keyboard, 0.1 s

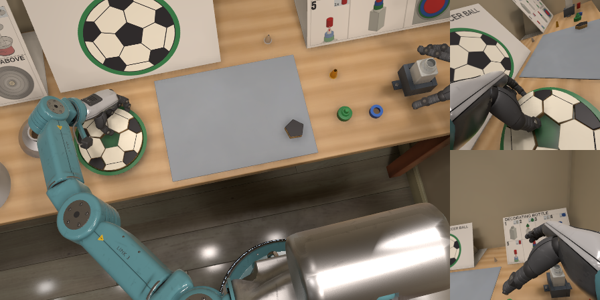R 407 1081 430, -78 59 20, 15 -13 98, 96, tips 15 -12 123, 21 106 124, 4 106 125. L -264 1322 414, 23 96 -14, -55 1 -84, 37, tips 16 -10 125, 15 -80 125, 6 -45 67. Base. Camera 1352, 0 97 25, 100 0 0

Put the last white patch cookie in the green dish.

L> thumb 0 2 0 index 0 -2 0
